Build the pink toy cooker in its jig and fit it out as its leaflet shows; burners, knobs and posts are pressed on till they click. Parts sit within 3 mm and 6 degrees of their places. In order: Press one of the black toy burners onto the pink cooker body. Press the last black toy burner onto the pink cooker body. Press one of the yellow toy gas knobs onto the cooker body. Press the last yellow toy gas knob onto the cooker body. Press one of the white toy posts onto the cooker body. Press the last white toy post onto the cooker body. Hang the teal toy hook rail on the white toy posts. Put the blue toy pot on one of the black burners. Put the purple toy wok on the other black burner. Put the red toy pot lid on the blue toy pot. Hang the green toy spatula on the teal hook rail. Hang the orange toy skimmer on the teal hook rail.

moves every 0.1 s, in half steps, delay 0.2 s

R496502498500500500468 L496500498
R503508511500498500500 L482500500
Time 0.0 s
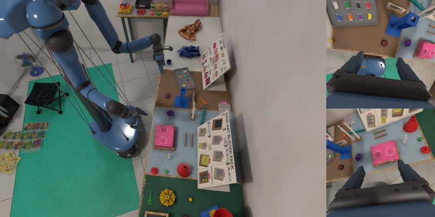C557 R464743380564577502487513402094e365712427 L492738490519596479493480402094e407710519

R512518533498492499500 L459500501
R521530558498488499500 L437502504
R529536578498484499500 L421502504
R533540589498480499500 L426502504
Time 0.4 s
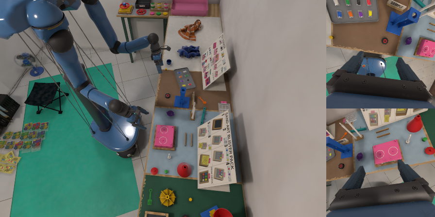C557 R467747387563577504492512401079e362711427 L484738490519596479493480402094e400711520

R533542592496480498500 L443502502
R535544593496480498500 L466502500
R538544592499480497500 L488502498
R540544593499480497500
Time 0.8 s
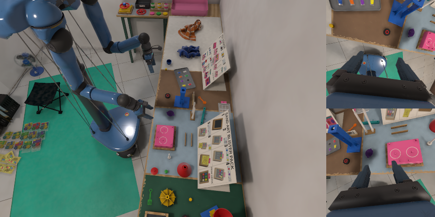C557 R475755407563577511506509401062e361712422 L472738492520596479493480402094e389713523

R537542594497480496500
R534542594497480496500
R534542594499480497500 L496500498
R535542593499480497500
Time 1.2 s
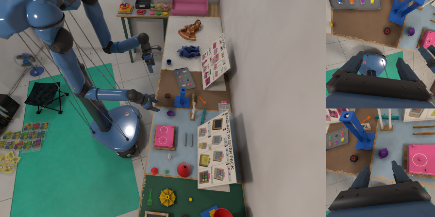C557 R484765428562576518521506402062e367713418 L472738492519596479493480402094e389713523

R537542594497480496500
R537542594498482495500
R537540594498482495500
R536540591498480495500
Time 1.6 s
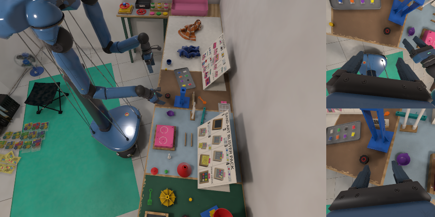C557 R493775452561575526536503407062e379713418 L472738492519596479493480402094e389713523

R535538588500482496500
R527530573499484497500
R519522550499488497500
R510512528
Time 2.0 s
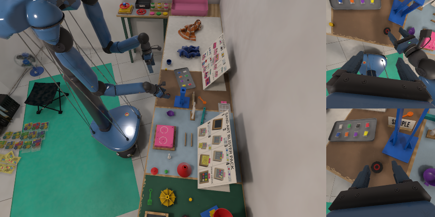C557 R501783469559574532547500412062e393711423 L472738492519596479493480402094e389713523

R503504508500498500500
hold
hold
hold
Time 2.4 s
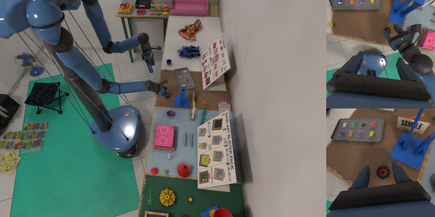C557 R502784472559574533549500413062e396710425 L472738492519596479493480402094e389713523

hold
hold
R497502496 L496502495
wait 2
R497504496
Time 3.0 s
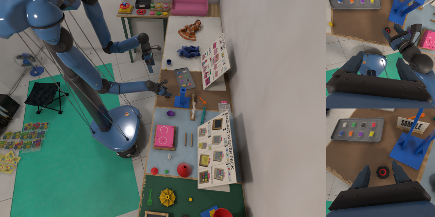C557 R502784471559574533549500413062e396710425 L472738491519596479493480402094e389713523

R498520495501500498500
R501538494
R500544496
R497538496
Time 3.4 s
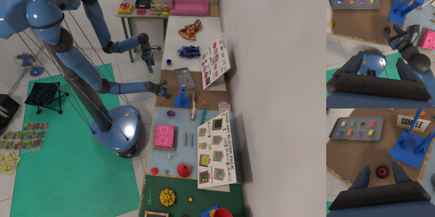C557 R502789471559573533549500413062e398710425 L472738491519596479493480402094e389713523

R497522496
R496508498
hold
R497500496500500500460
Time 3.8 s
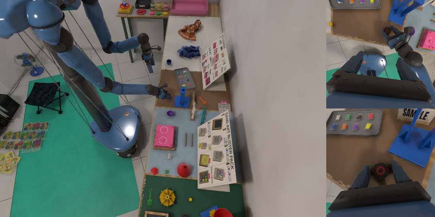C557 R502793471559573533549500413062e401709426 L472738491519596479493480402094e389713523

R497500496500500500460
R499500497500500500460
hold
hold
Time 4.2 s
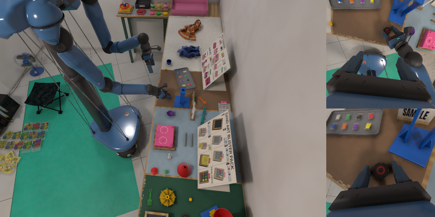C557 R502793471559573533549500413062e401709426 L472738491519596479493480402094e389713523

R497502496500500500460
R497500496500500500490
R497500496500500500490
R499502497500500500490
hold
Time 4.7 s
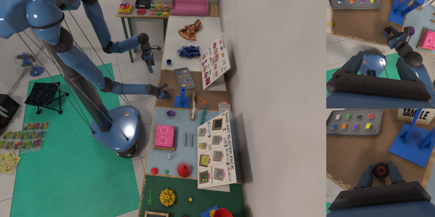C557 R502793471559574533549500413045e401709426 L472738491519596479493480402094e389713523

hold
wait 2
R497478496
R497454492500502500500
R496450469500506500500
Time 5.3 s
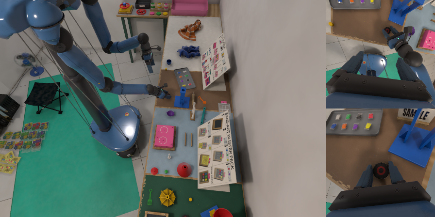C557 R502792471559574533549500413045e400709426 L472738491519596479493480402094e389713523

R493456440500508500500
R491460417500510500500
R492462403500514500500
R493466397500516500500
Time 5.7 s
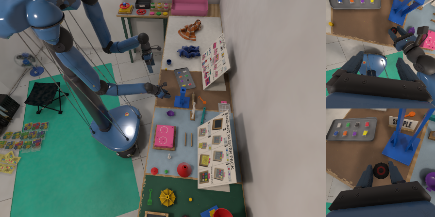C557 R501781460560574530544500410045e391712421 L472738491519596479493480402094e389713523

R494468395500516500500
R492474394500516500500
R490480393498516499500
R491488392498516499500
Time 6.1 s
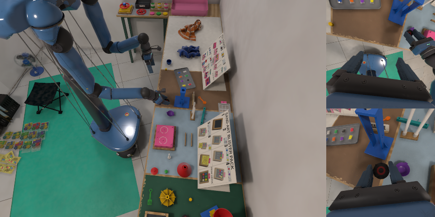C557 R499773435564574522532500405045e383713418 L472738491519596479493480402094e389713523

R492496390500516500500
R492504390500516500500
R490510389498516499500
R489514391498516499500
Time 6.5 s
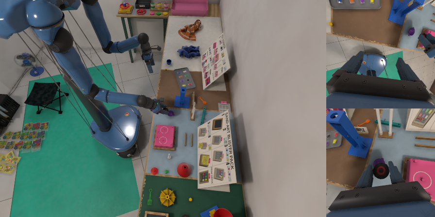C557 R497772414566574515522501402045e380713417 L472738491519596479493480402094e389713523

R491518396500516500500
R492518410500514500500
R494514429498510499500
R495518457498506499500
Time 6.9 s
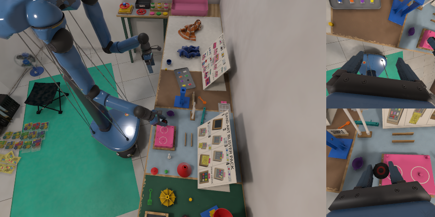C557 R495775391567573507510500401045e382713415 L472738491519596479493480402094e389713523

R497522480
R497514492500502500500
hold
hold
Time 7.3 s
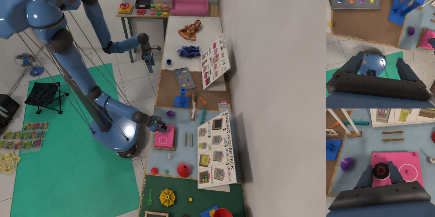C557 R495778387568573505508500400045e384713414 L472738491519596479493480402094e389713523

hold
hold
R496504498
hold
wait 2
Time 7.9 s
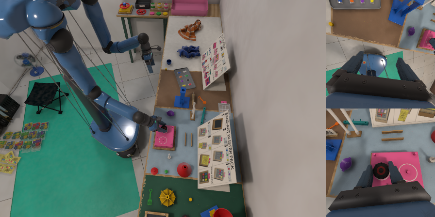C557 R495778387568573505508500400045e384713414 L472738491519596479493480402094e389713523

R498510499
R498516499
R499516497
R499514497
R497514496
